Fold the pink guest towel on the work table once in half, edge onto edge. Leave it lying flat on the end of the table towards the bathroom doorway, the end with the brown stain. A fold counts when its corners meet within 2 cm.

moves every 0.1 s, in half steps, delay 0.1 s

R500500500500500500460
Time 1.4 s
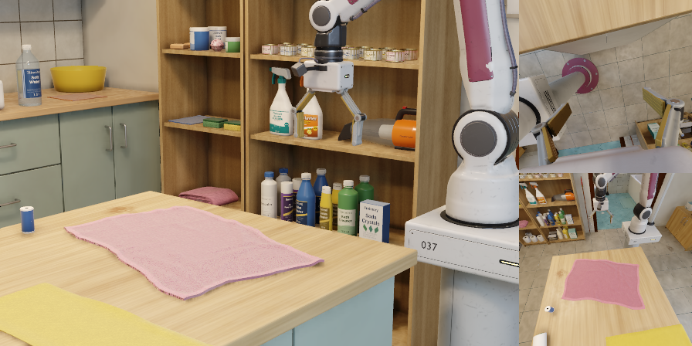C512 R538576694500600500422500563144

R483504499498508501460
R456508496500522503460
R428514494500534506460
R413518491500542506460
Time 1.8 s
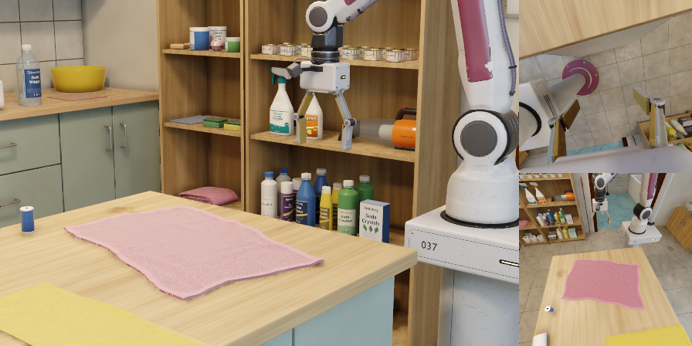C512 R534577694499600500426500568104

R404522491497546505460
R399524490495548504460
R393524490495548504460
R390526490495548504473
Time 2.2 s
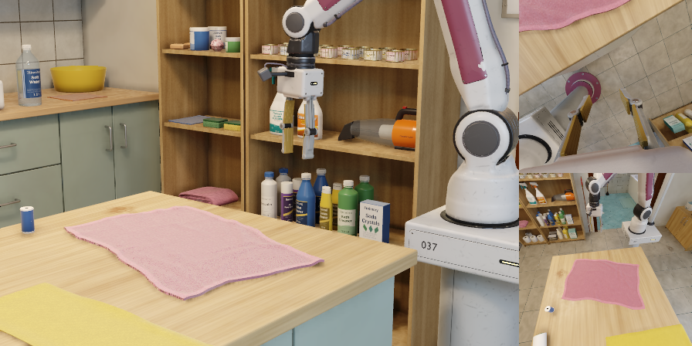C512 R519580692497600499446499584059

R386528488495548504500
R382530489495548507500
R378532488495546507500
R373534489497546508500
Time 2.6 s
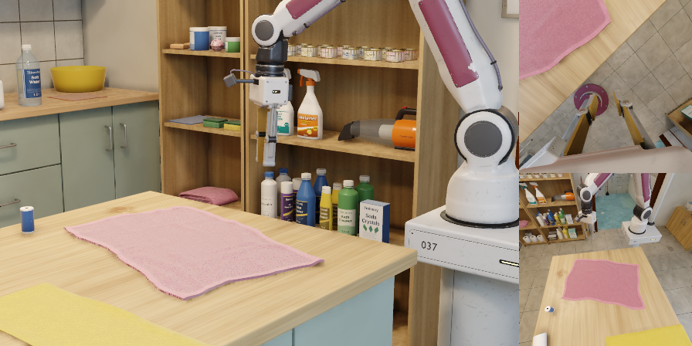C512 R501585691495600498470500595036

R370538489497544508500
R368538488496544511500
R369540487496540511500
R372540487495538512500
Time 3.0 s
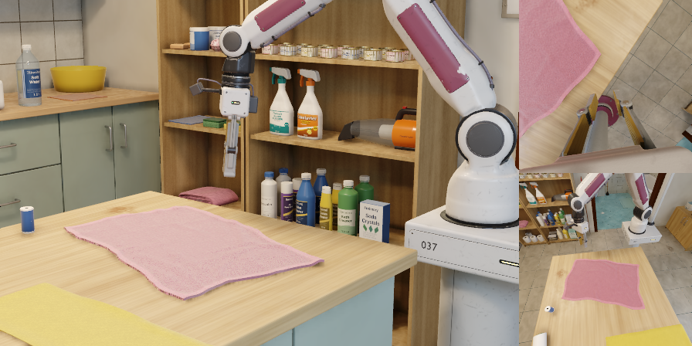C512 R481591689491600498494502600036

R380540488495532510500
R396536490495528510500
R422528493498520507500
R455516497
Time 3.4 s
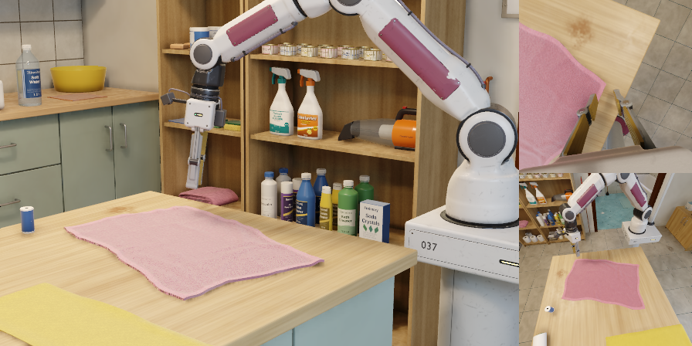C512 R462597687486599497512504599036

R480506499500504503500
hold
hold
hold
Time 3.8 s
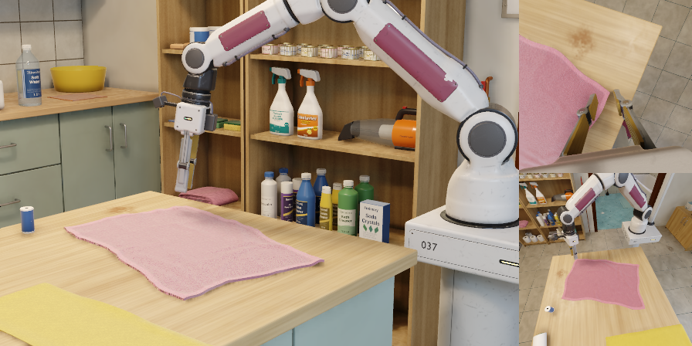C512 R458598687485599498515505599036

R498520501499500498500
R497540500499500496500
R496554498499500493500
R497554497499500493500
R499544498
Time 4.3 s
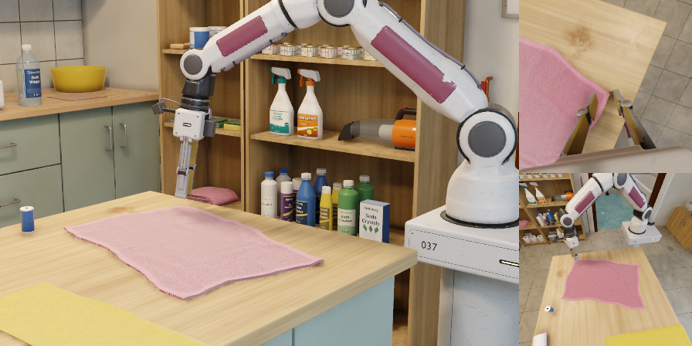C512 R458603687486599497515505599036

R500536500499500496500
R500522500
hold
R500508500
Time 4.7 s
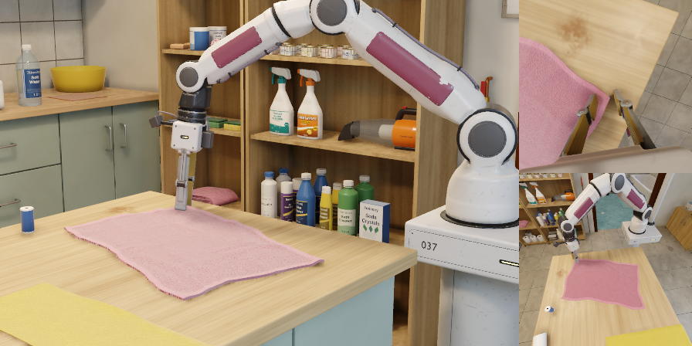C512 R458608686489599497515505599036

hold
hold
R500508500500500500464
hold
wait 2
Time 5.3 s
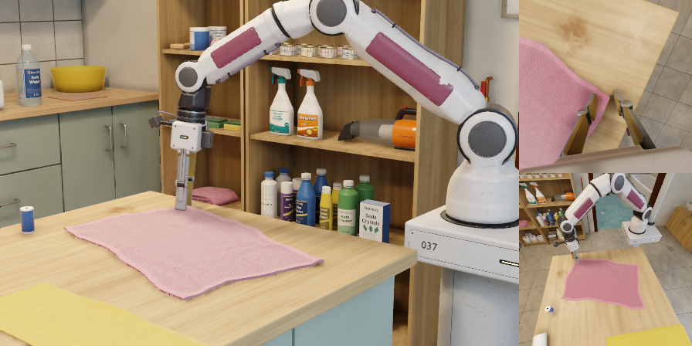C512 R457608686490599497515505599034

hold
hold
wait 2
R510484494500494500500
R524462485503490500500
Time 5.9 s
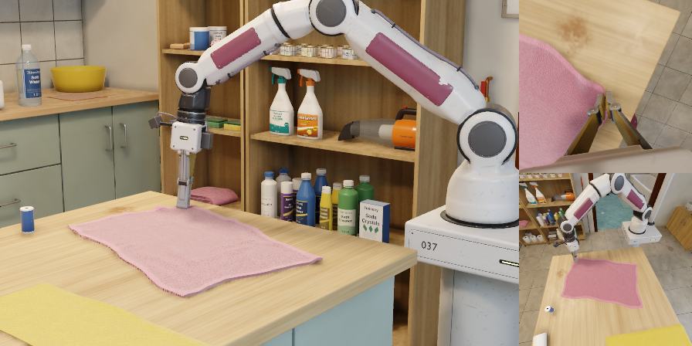C512 R457609686489599496515505599003

R540434470504484502500
R554414458505478503500
R567404443507472502500
R578404434507468502500
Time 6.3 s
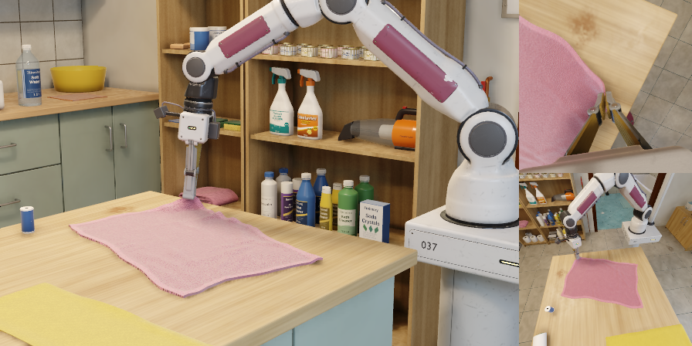C512 R462601683488599497508504600003

R589410425510464502500
R593416421510460502500
R598426414511458501500
R597436407511456501500
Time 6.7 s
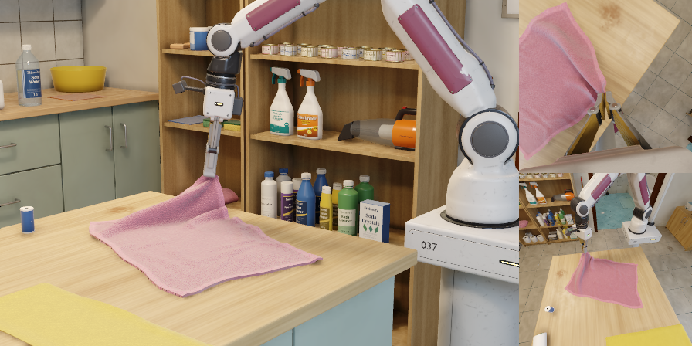C512 R475586672486599500489498599002

R595444399511454501500
R588452391511452501500
R583462382513452499500
R579472378513452499500
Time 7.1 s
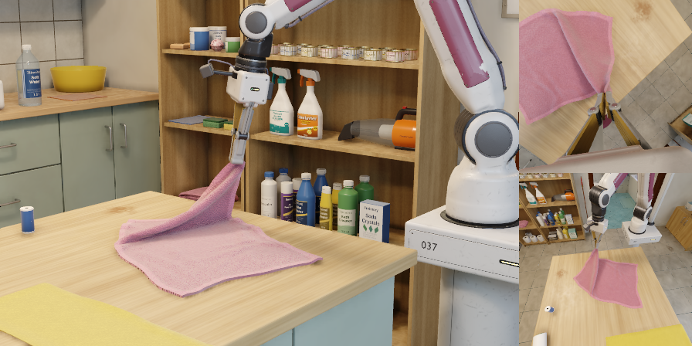C512 R490576656484599503465491593002

R576484375513452499500
R575492373513452499500
R574502372513452499500
R571508369513452499500
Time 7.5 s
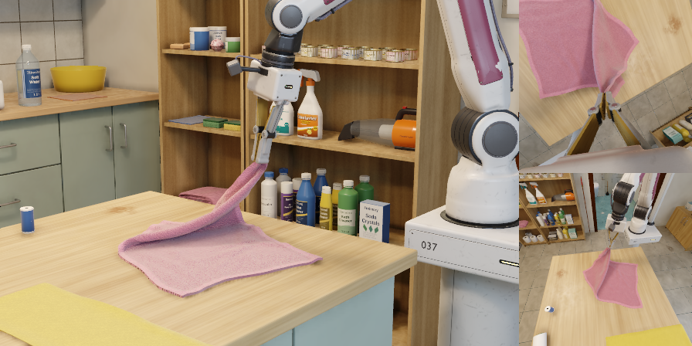C512 R503573637482598507442484580002

R570516370513452499500
R566524375513452499500
R560536389513458499500
R551544407510466499500
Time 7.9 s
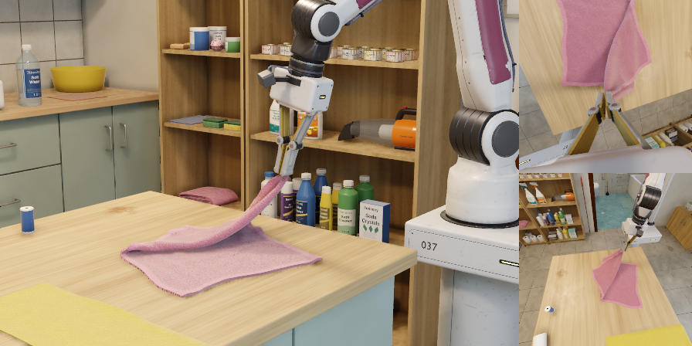C512 R514575616480597510424478561002

R535536437506478498500
hold
hold
hold
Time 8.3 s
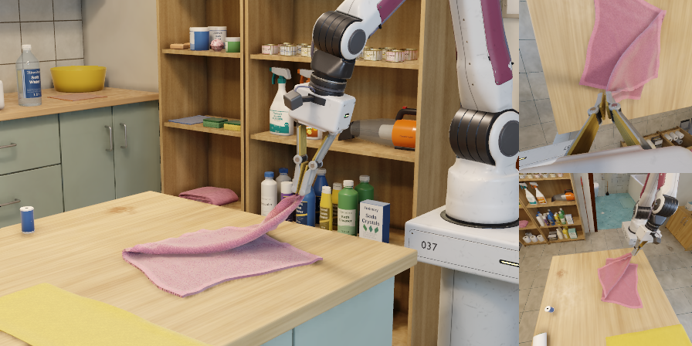C512 R520580604479597512416476548002

hold
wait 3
R500502497
R507514486
R512530474
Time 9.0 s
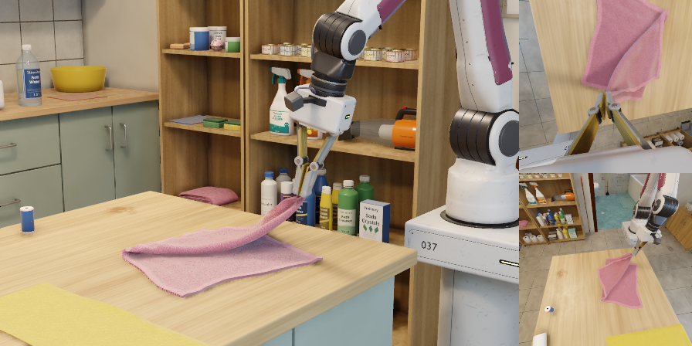C512 R520581604479597512415476547002

R519550467
R521566466
R520578472500498500500
R517584477
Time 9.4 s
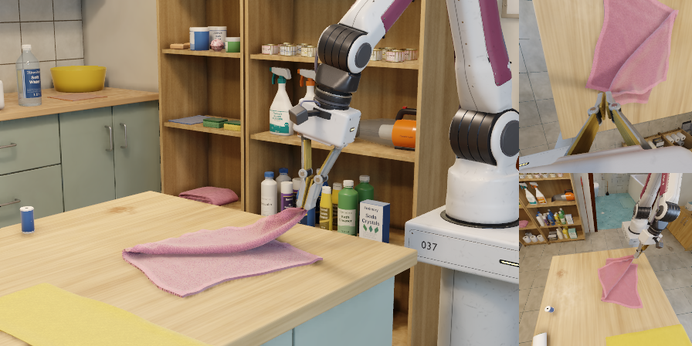C512 R523587599479597512415476547002

R512582484
R511574488
R506560492
R503548495
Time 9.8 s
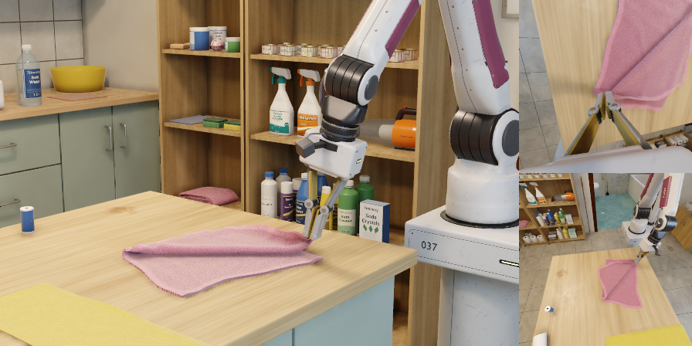C512 R525600596479597512415476547002

hold
R502516499
hold
hold
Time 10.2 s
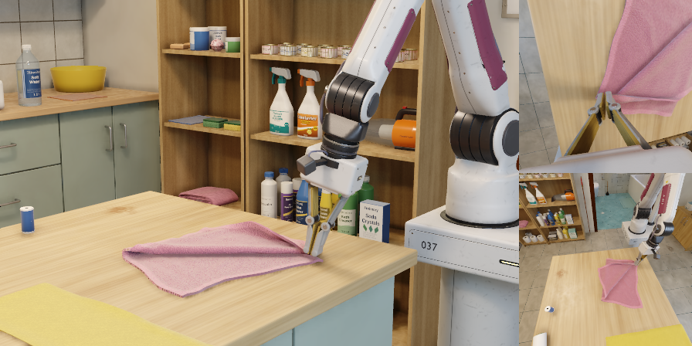C512 R525606595479597512415476547002

R500500500
hold
R500500500500500500534
hold
R500500500
hold
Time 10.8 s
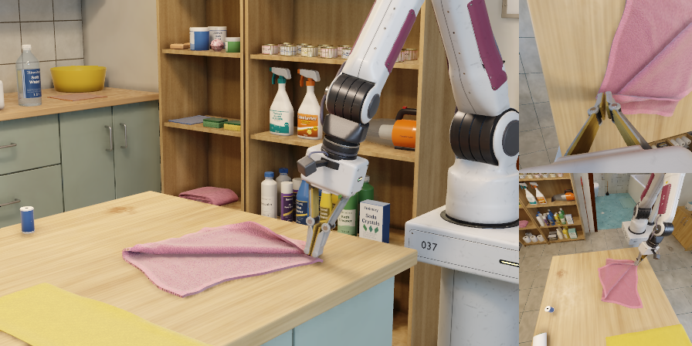C512 R526606596479597512415476547005

hold
hold
R500490500
R503470497
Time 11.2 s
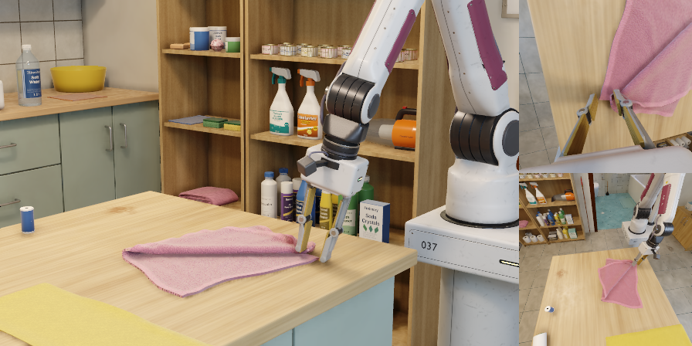C512 R526606596479597512415476547036

R495450504497504500500
R482436519496510498500
R458436540492520497500
R434444558488530495500
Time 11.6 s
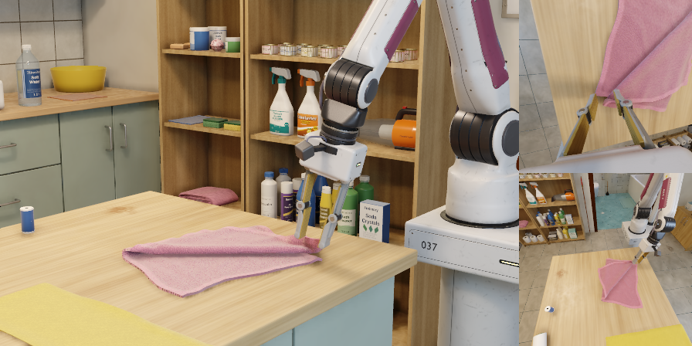C512 R524599597479597511416477549036

R419458571485538495500
R411470578483542493500
R411482578483544493500
R414492575485544492500
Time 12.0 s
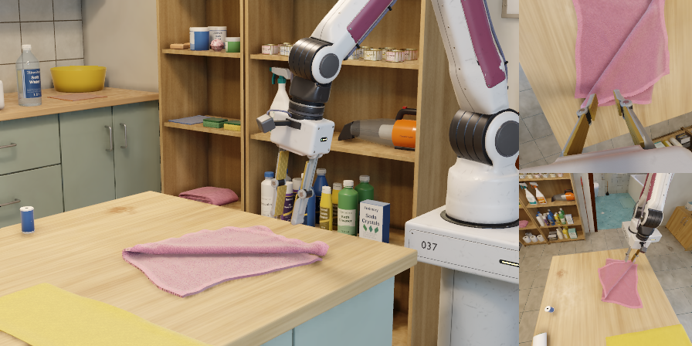C512 R512592608485599506427485567036

R420498570486544491500
R425502566486544491500
R431506563486544491500
R432508562488544492500
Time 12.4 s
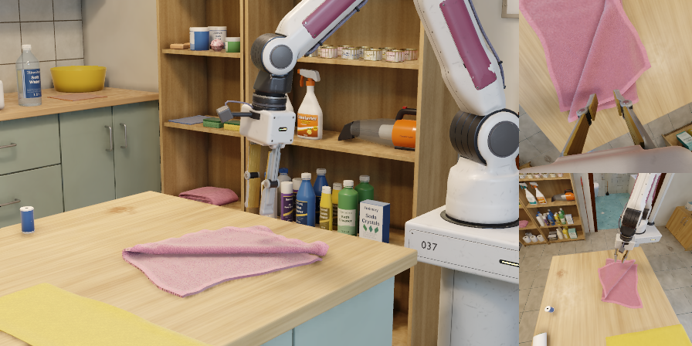C512 R499591619491600501445495584036

R429510565488544492500
R426512567488544492500
R420518573489542494500
R416526577490538495500
